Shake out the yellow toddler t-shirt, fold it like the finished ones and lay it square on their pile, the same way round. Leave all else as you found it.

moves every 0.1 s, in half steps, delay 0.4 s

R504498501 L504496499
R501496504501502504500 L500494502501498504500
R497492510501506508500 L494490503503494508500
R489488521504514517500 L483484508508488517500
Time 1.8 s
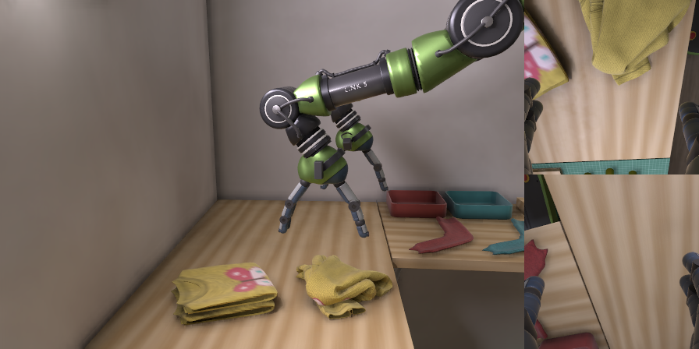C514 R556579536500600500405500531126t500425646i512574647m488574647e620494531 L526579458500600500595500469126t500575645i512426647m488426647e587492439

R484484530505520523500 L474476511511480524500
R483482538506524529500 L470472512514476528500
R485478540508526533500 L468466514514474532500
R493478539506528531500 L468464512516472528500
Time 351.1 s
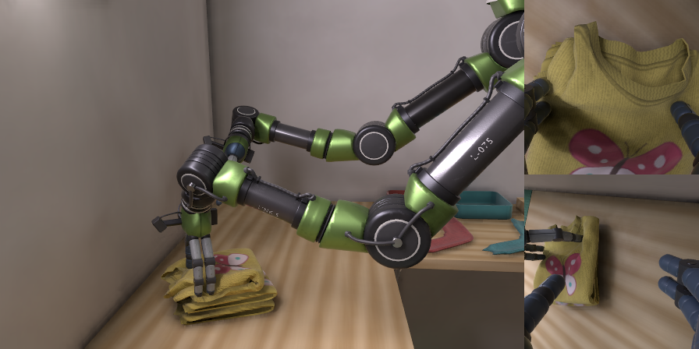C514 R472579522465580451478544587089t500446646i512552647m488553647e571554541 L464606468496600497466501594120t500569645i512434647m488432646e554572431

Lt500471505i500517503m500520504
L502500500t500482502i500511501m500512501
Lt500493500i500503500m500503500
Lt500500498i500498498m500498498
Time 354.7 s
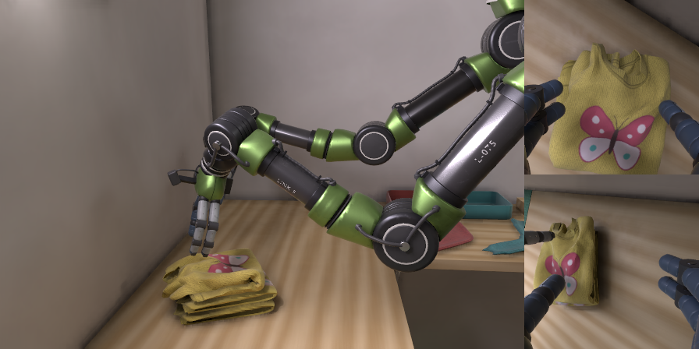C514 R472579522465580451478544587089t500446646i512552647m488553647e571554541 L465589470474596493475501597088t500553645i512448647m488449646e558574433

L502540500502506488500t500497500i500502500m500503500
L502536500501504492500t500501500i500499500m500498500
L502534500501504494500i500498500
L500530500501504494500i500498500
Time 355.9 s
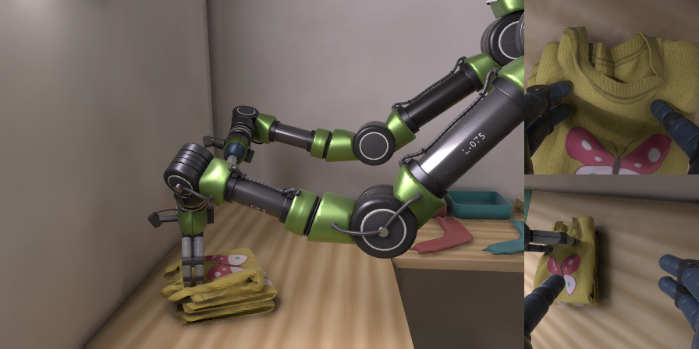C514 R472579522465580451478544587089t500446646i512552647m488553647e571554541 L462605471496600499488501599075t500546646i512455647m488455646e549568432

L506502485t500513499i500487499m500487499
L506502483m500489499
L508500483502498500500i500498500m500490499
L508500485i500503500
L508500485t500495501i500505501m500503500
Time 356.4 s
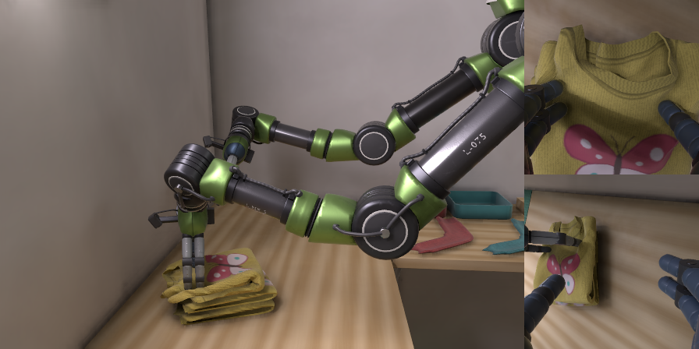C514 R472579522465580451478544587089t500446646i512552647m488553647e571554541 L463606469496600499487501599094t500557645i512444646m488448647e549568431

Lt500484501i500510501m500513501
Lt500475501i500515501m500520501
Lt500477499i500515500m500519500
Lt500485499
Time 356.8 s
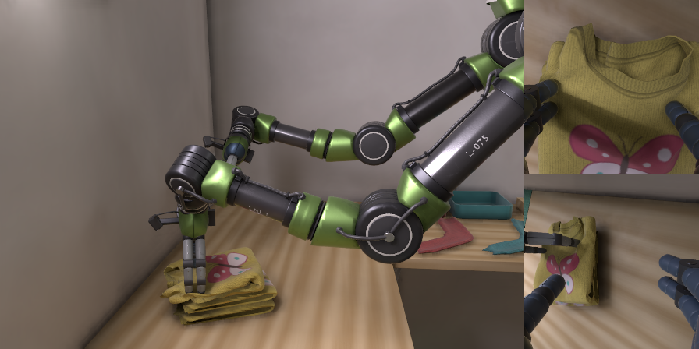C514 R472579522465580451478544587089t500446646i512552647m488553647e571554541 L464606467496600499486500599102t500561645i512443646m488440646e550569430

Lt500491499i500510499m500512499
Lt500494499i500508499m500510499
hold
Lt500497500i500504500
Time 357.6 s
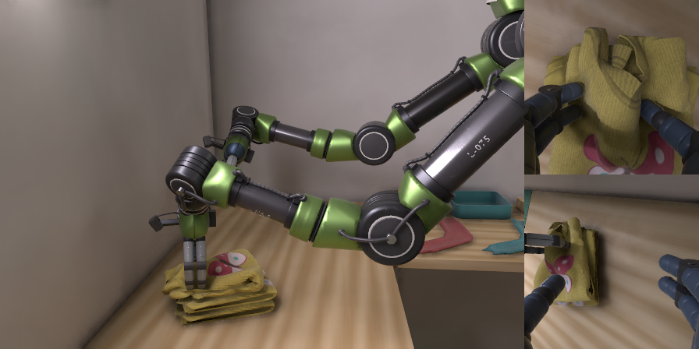C514 R472579522465580451478544587089t500446646i512552647m488553647e571554541 L464606466496600500486500599049t500533645i512467646m488466646e551570430

Lt500512501i500488501m500489501
L502498498t500522501i500479501m500479501
Lt500523500i500478500m500478500
Lt500521498i500480498m500480498
Lt500515498i500489499m500485498
Lt500510498i500497499m500489498
Lt500506499m500494499
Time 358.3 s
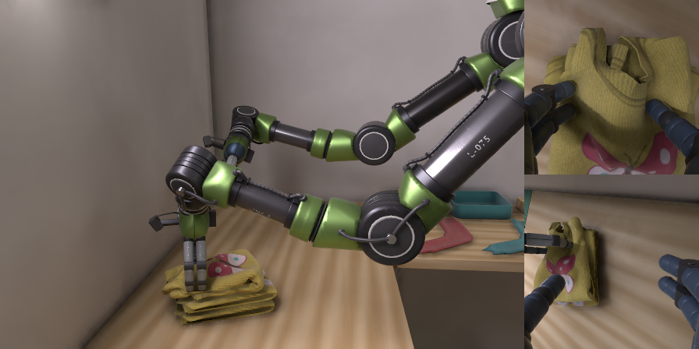C514 R472579522465580451478544587089t500446646i512552647m488553647e571554541 L464605466496600500486500599075t500546646i512454648m488455648e551570430

Lt500498501m500502501
Lt500486502i500507501m500511502
Lt500477502i500513501m500518502
Lt500475501i500516502m500519502
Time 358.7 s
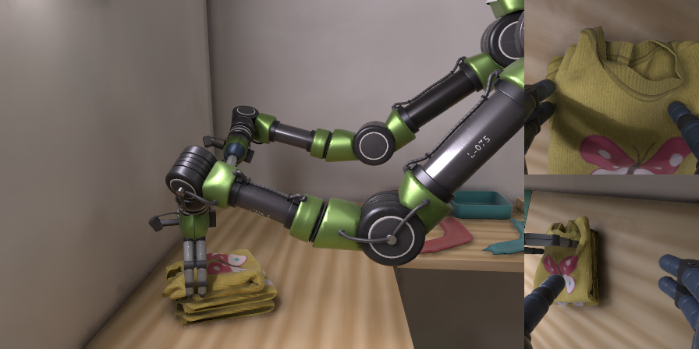C514 R472579522465580451478544587089t500446646i512552647m488553647e571554541 L464606466496600500486500599108t500564644i512441647m488437646e551570430

Lt500483499i500512500m500514500
Li500509499m500510499
Lt500494498i500508498m500508498
Lt500495499i500508499m500508499
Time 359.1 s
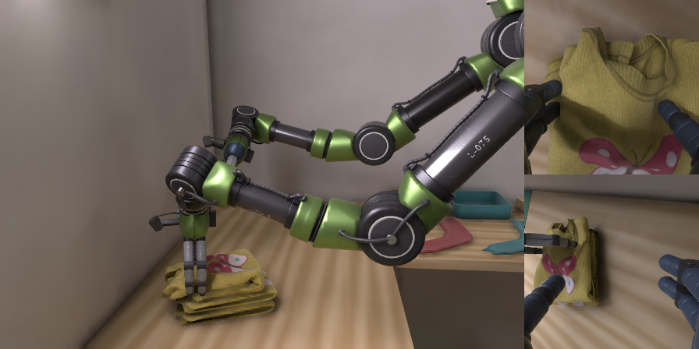C514 R472579522465580451478544587089t500446646i512552647m488553647e571554541 L464606466496600500486500599084t500550646i512450647m488448648e551570430

hold
hold
Li500502500m500503500
Lt500516501i500487500m500488500
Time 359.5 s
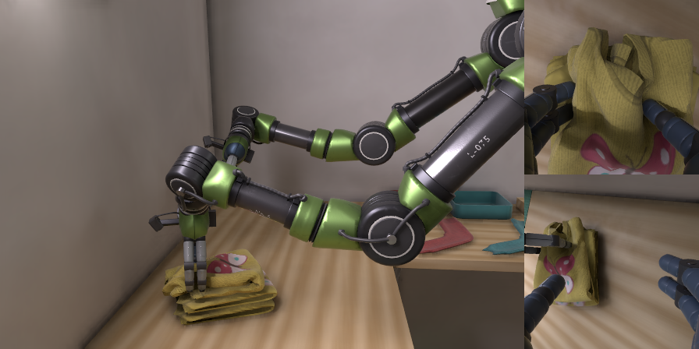C514 R472579522465580451478544587089t500446646i512552647m488553647e571554541 L464605466496600500486500599058t500537645i512461646m488461647e551570430

Lt500524501i500479500m500479500
Li500480500m500479500
Lt500518500i500485500m500484500
Lt500511500i500489500m500489500
Li500491500m500491500
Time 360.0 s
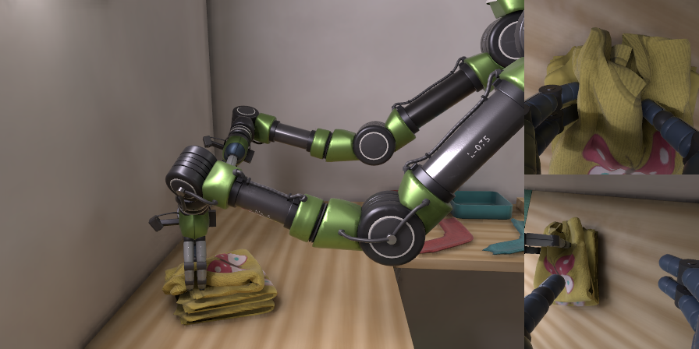C514 R472579522465580451478544587089t500446646i512552647m488553647e571554541 L464605466496600500486500599056t500537645i512464646m488464647e551570430

Li500492500m500493500
hold
hold
hold
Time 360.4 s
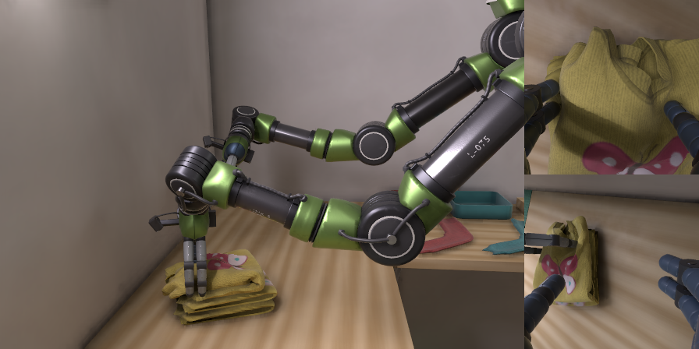C514 R472579522465580451478544587089t500446646i512552647m488553647e571554541 L464606466496600500486500599106t500563646i512441647m488440647e551570430

hold
L502490500
L502482500
L502470500
L502462500500498500500
L502464500500488500500
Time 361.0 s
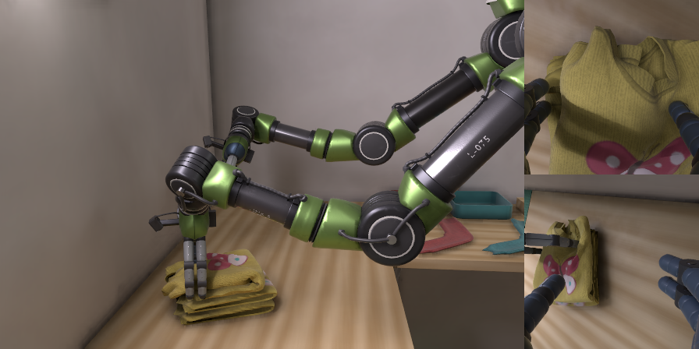C514 R472579522465580451478544587089t500446646i512552647m488553647e571554541 L464606466496600500486500599113t500565646i512434647m488435647e551570430

L502472500500478500500
L502480500500468500500
L502484500500460500500
L502486500500454500500
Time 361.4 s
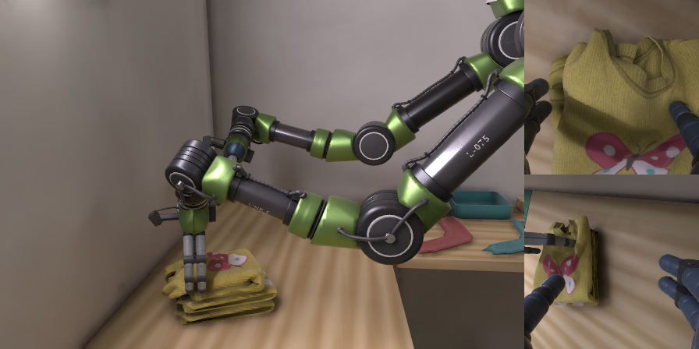C514 R472579522465580451478544587089t500446646i512552647m488553647e571554541 L464602466496600500486500599113t500565646i512434647m488435647e550569430

L502488500500452500500
L500488500500452500500
L500488502502452502500
L500488500502452502500
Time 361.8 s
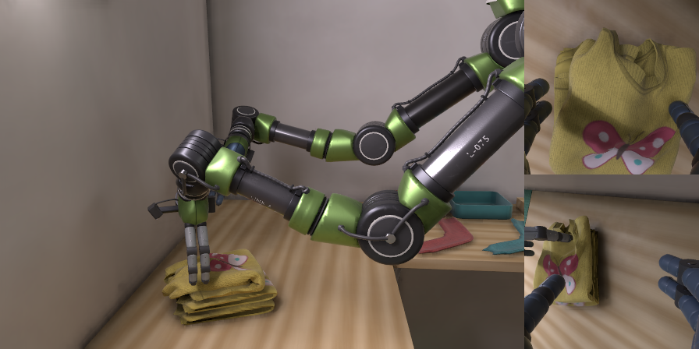C514 R472579522465580451478544587089t500446646i512552647m488553647e571554541 L464598466497600499472500596113t500565646i512434647m488435647e551570430

L500490500500452502500
L500490500500452500500
L500490500500452500500
L500490500500452500500
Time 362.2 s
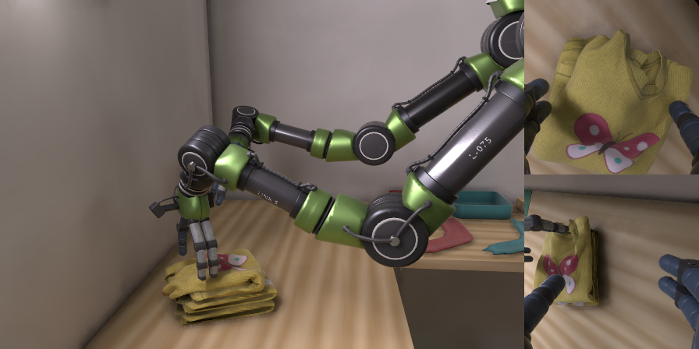C514 R472579522465580451478544587089t500446646i512552647m488553647e571554541 L464597466497600498448500585113t500565646i512434647m488435647e553571431

L498490500500452502500
L498492500500454502500
L498494500500462502500
L498496498
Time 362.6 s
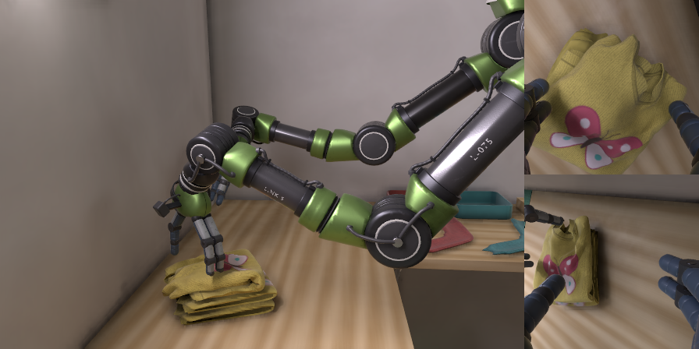C514 R472579522465580451478544587089t500446646i512552647m488553647e571554541 L463595466498600498425500566113t500565646i512434647m488435647e555572433

hold
hold
L502498498500498500500
hold
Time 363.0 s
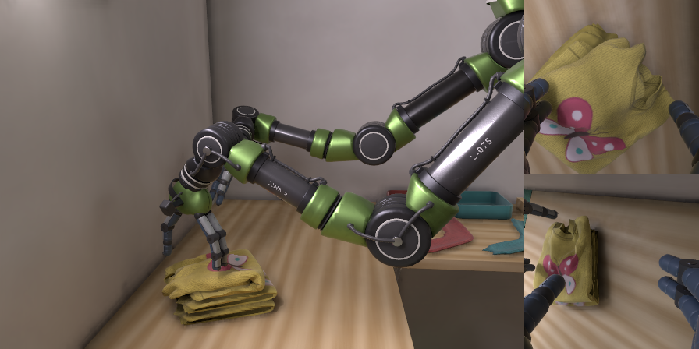C514 R472579522465580451478544587089t500446646i512552647m488553647e571554541 L463594466498600497412499547113t500565646i512434647m488435647e556573434

hold
hold
L500498500500504500500t500493500i500508500m500507500
L499496504500510500500t500490500i500511500m500511500
L497496506500518498500t500490499i500511499
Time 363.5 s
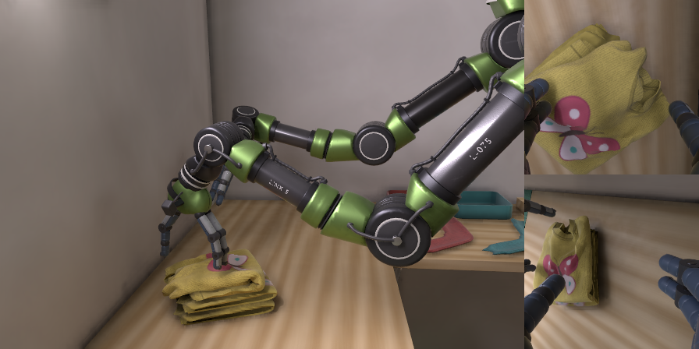C514 R472579522465580451478544587089t500446646i512552647m488553647e571554541 L463594466498600497410499544113t500565646i512434647m488435647e555573434

L497496510500526498500t500490499i500511499m500510499
L495496509501530496500t500490500i500512500m500510500
L494496511501530496500t500488500i500513500m500511500
L494496511503532496500t500488500i500513500m500512500
L494496511503532496500t500489500i500511500m500511500
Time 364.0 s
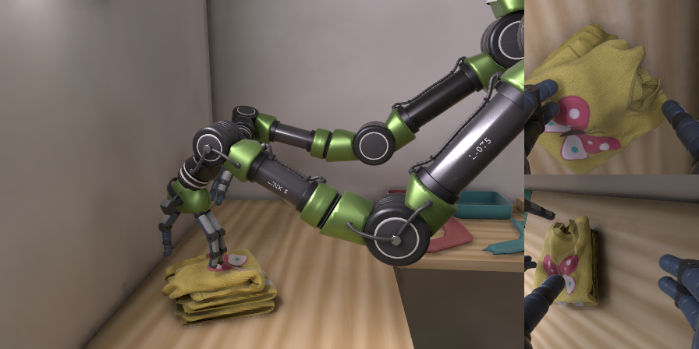C514 R472579522465580451478544587089t500446646i512552647m488553647e571554541 L462594466498600497412499548096t500556646i512444647m488444647e555572434

L497496510503532496500t500495500i500505500m500510500
L497496510501532496500t500496500i500504500m500505500
L497496508500532498500t500497500m500502500
L495496507500532498500t500490498i500507499m500505499
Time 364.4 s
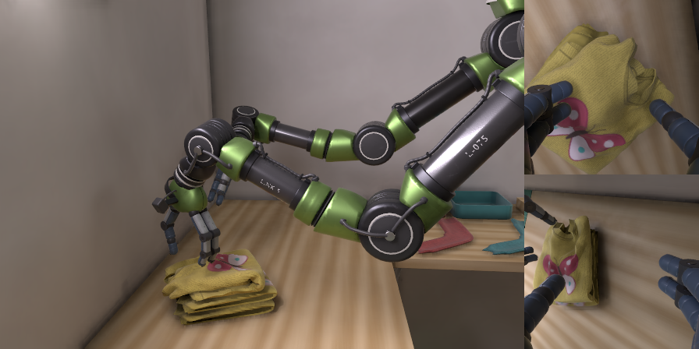C514 R472579522465580451478544587089t500446646i512552647m488553647e571554541 L461594468500600498421501561070t500543646i512458646m488455647e552570434

L497498508503530496500t500497499i500502500m500503499
L497498508503530496500t500501500i500500501m500501500
L497498508503532496500i500498501
L499498506503532496500
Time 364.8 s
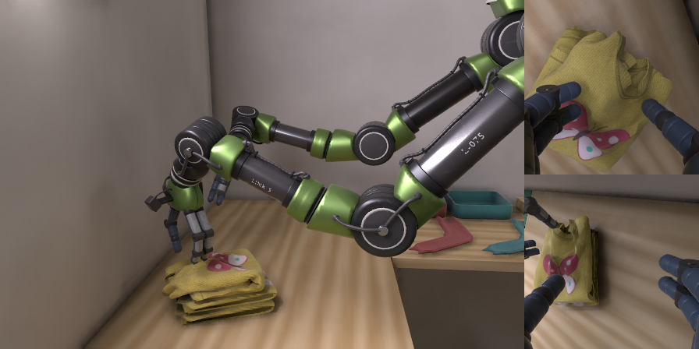C514 R472579522465580451478544587089t500446646i512552647m488553647e571554541 L460593470501600498433502574056t500537646i512464646m488464647e549568434

L499496504501532496500
L499496504501532496500t500501500
L500498502501532496500
L500498502503530496500
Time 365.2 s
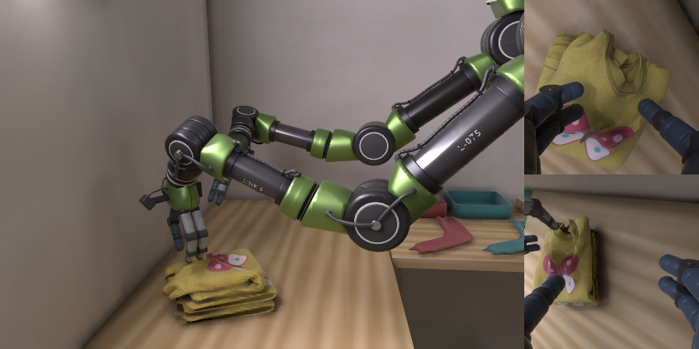C514 R472579522465580451478544587089t500446646i512552647m488553647e571554541 L459593471503600499446502584052t500535645i512465647m488466646e546565434

L500500500502522498500
hold
L502504500500506500500
L502506500
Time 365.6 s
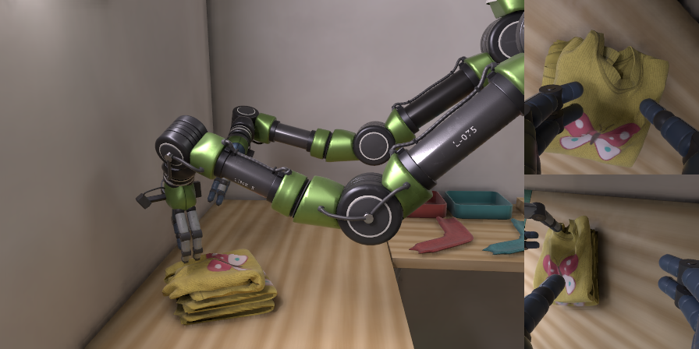C514 R472579522465580451478544587089t500446646i512552647m488553647e571554541 L459593472505600498464503593054t500536645i512465647m488465647e542562434

L502510500
L502512500
L502516498
L504520499
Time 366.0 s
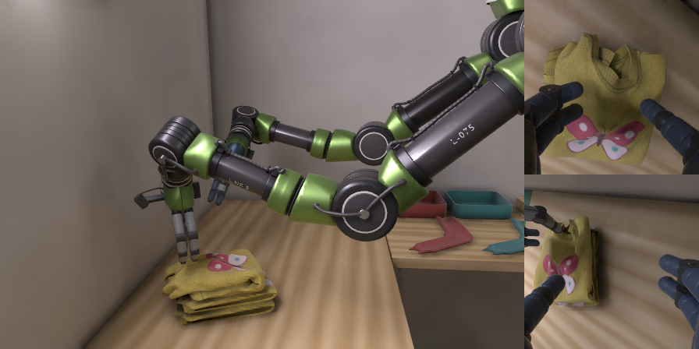C514 R472579522465580451478544587089t500446646i512552647m488553647e571554541 L459594472505600499471503596054t500536645i512465647m488465647e542561434

L504522499
L502524500
L502526500
L502526500
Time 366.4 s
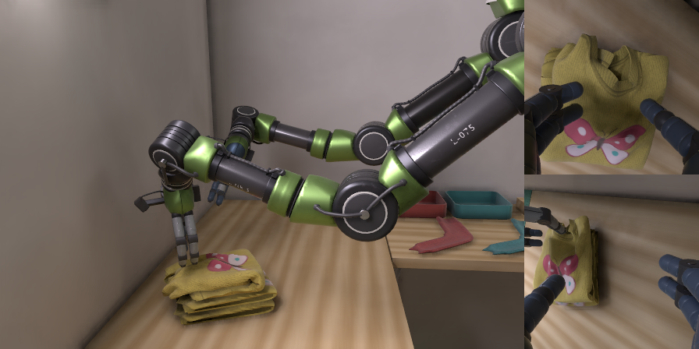C514 R472579522465580451478544587089t500446646i512552647m488553647e571554541 L459596472505600498472503596054t500536645i512465647m488465647e542561434

L502528498
L502528498
L502524500
L502518500
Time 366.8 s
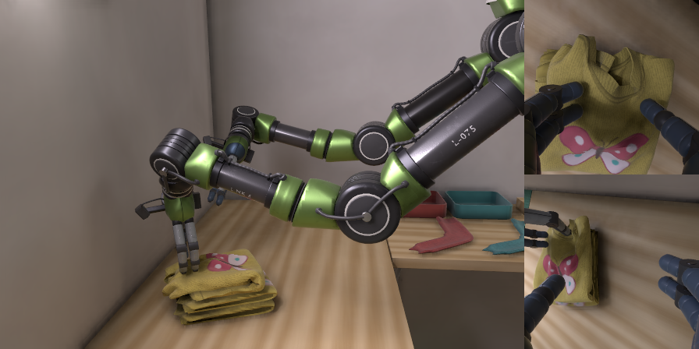C514 R472579522465580451478544587089t500446646i512552647m488553647e571554541 L459600472505600499472503596054t500536645i512465647m488465647e543562434

L502512500
hold
hold
hold
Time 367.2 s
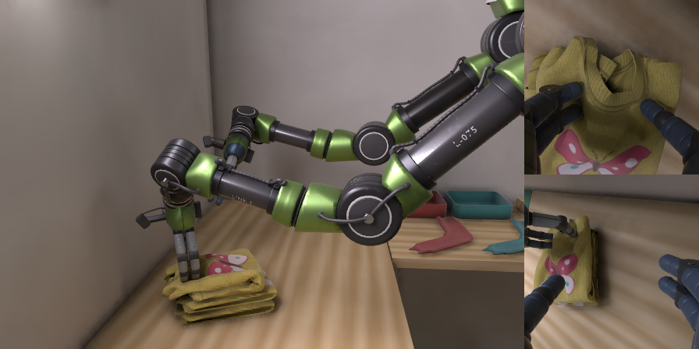C514 R472579522465580451478544587089t500446646i512552647m488553647e571554541 L459604472506600498472503596054t500536645i512465647m488465647e543563434

hold
L502502500
Lm500499500
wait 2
L502500498i500490500m500491500
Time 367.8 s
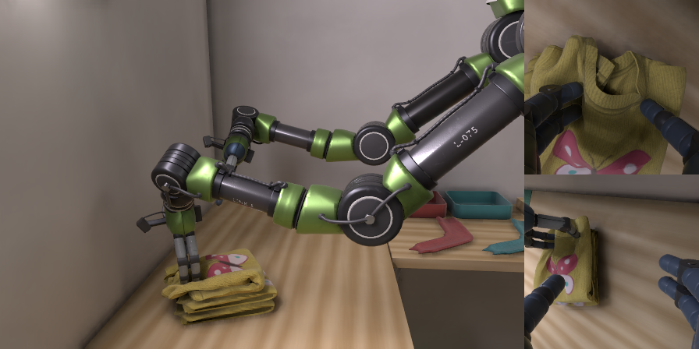C514 R472579522465580451478544587089t500446646i512552647m488553647e571554541 L459606472506600498472503596054t500536645i512465647m488465647e544563434

Li500478499m500479499
Li500481500m500482500
Li500485500m500486500
Li500491500m500491500
Li500492500m500492500
Li500492500m500492500
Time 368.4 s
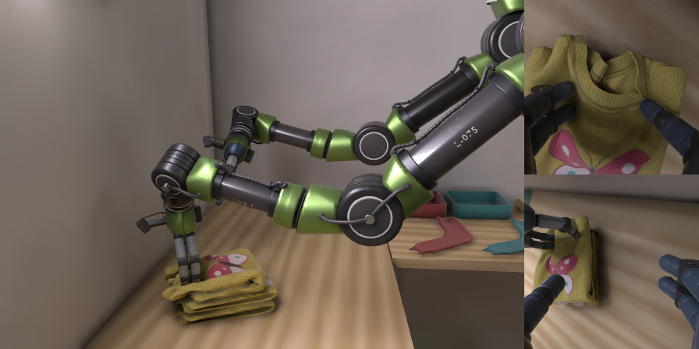C514 R472579522465580451478544587089t500446646i512552647m488553647e571554541 L459606472506600498472503596065t500536645i512453647m488455646e544563434

Li500493500m500493500
Li500493500m500493500
Li500493499m500493500
Li500493499m500493500
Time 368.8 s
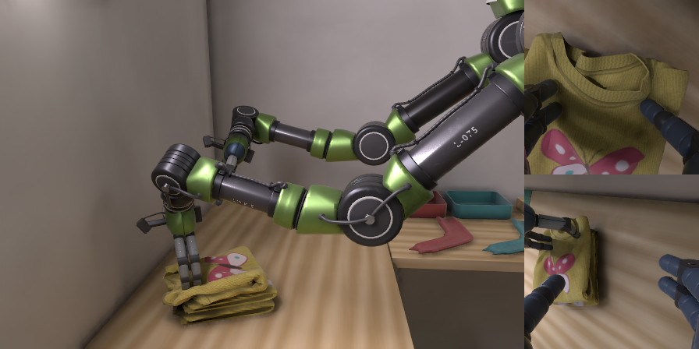C514 R472579522465580451478544587089t500446646i512552647m488553647e571554541 L459606472506600498472503596076t500536645i512441647m488445647e544563433

Lm500493500
Lm500493499
Lm500493499
hold
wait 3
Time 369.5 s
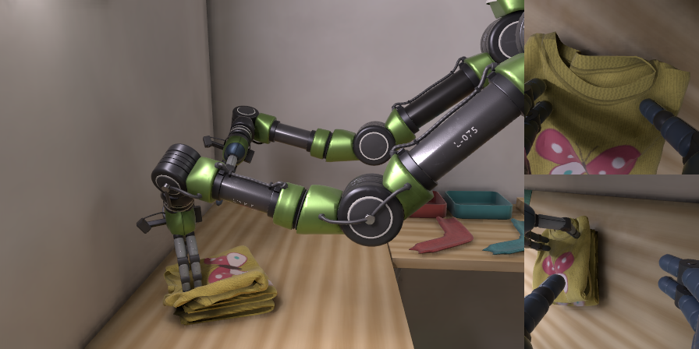C514 R472579522465580451478544587089t500446646i512552647m488553647e571554541 L459606472506600498472503596086t500535645i512430647m488434647e544563433

hold
L504500501
L508500501
L510498501
L514498502
L516498502
L516498502
L514498502
L512498502
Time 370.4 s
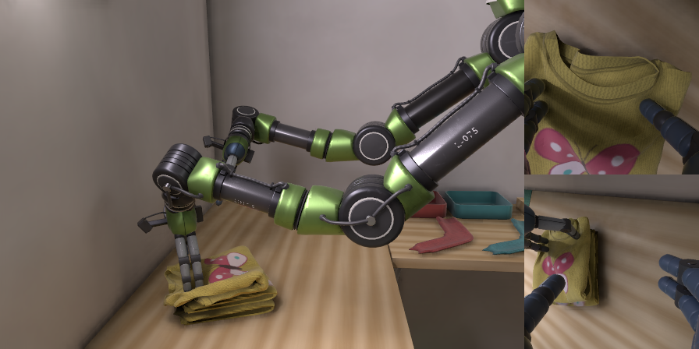C514 R472579522465580451478544587089t500446646i512552647m488553647e571554541 L460606472505600498472503596088t500535645i512430647m488431647e544564433

hold
hold
hold
hold
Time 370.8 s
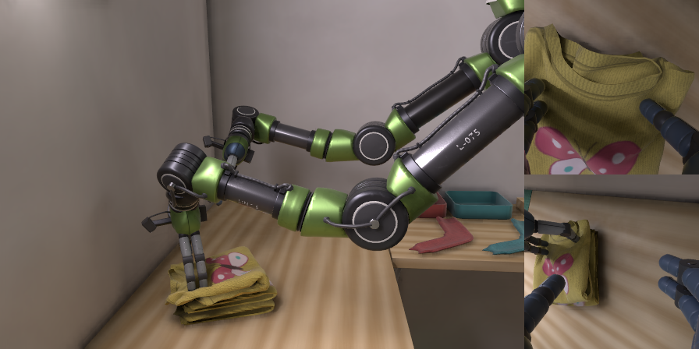C514 R472579522465580451478544587089t500446646i512552647m488553647e571554541 L461606472505600498472503596088t500535645i512430647m488430647e546565433

L504496499
L504492499
L502486498
L502480500
L502472500
L502468500
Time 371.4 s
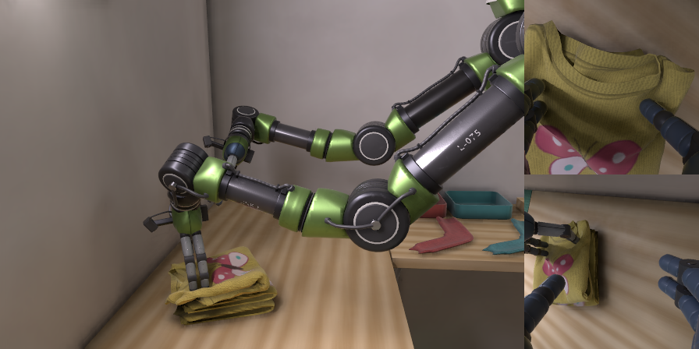C514 R472579522465580451478544587089t500446646i512552647m488553647e571554541 L462606472505600498472503596089t500536645i512430647m488430647e546566433

L502464500
L502462500
L504460499499502508500
L508458497498502518500
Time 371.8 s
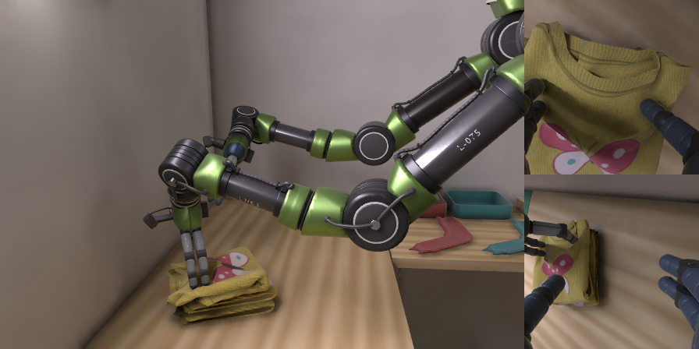C514 R472579522465580451478544587089t500446646i512552647m488553647e571554541 L462603472506600498472503596089t500536645i512430647m488430647e546565433

L515454494494504527500
L519450492494504533500
L526446489491504535500
L528442486491502535500
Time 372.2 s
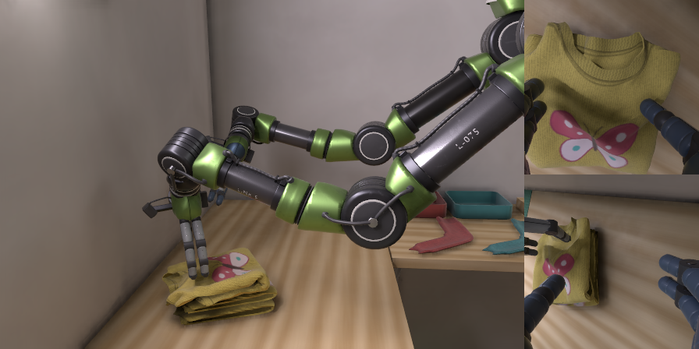C514 R472579522465580451478544587089t500446646i512552647m488553647e571554541 L462598472505600498472503596089t500536645i512430646m488430647e545565434

L533438482493502535500
L535436480493502535500
L535444482494504529500
L528454486495502524500
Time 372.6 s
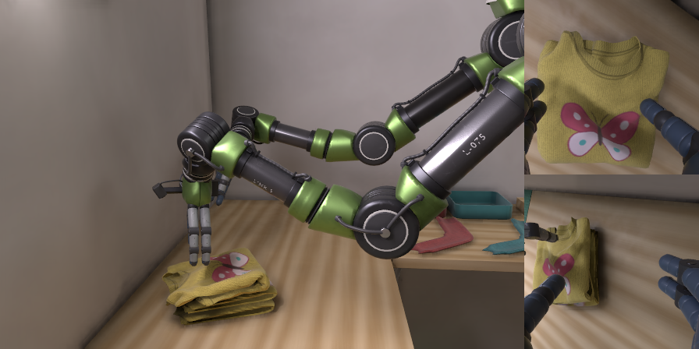C514 R472579522465580451478544587089t500446646i512552647m488553647e571554541 L464591471488599495474501596089t500536645i512430646m488430647e551570434

L519470490496502516500
hold
L504492497
hold
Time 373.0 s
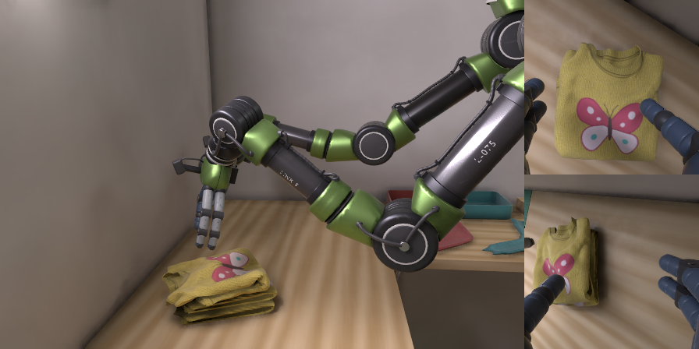C514 R472579522465580451478544587089t500446646i512552647m488553647e571554541 L468581468470595492475500597089t500536645i512430646m488430647e559575433

hold
L506508501501500496500t500509500i500504500m500504500
L512518504501500490500i500512500m500512500
L517532506504500484500i500512500m500512500
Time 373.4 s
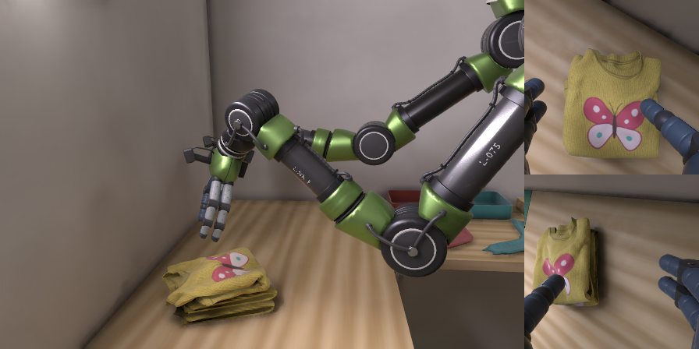C514 R472579522465580451478544587089t500446646i512552647m488553647e571554541 L470577467463593491476500597089t500536645i512430646m488430647e561577432

L521542509505500478500i500512500m500512500
L521548511505500476500i500512500m500512500
L523550511505498474500i500512500m500512500
L521548509505498474500i500501500m500499500
L519546509506500473500t500492499i500504500m500504500
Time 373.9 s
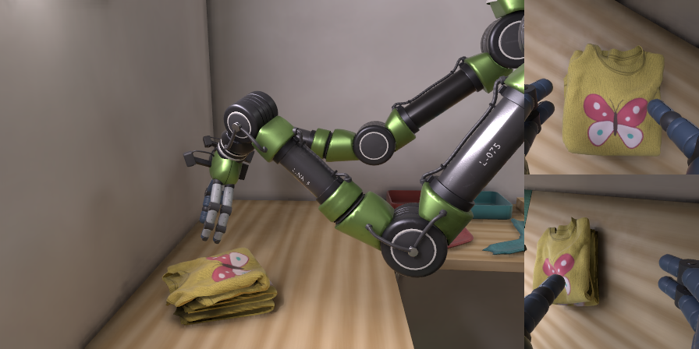C514 R472579522465580451478544587089t500446646i512552647m488553647e571554541 L472580468467594491476500597087t500544645i512440647m488439647e561577432

L515544506506500473500t500501500i500503500m500503500
L511540506507500475500t500501500m500504500
L510536503507500477500i500504500m500505500
L506532503505500480500
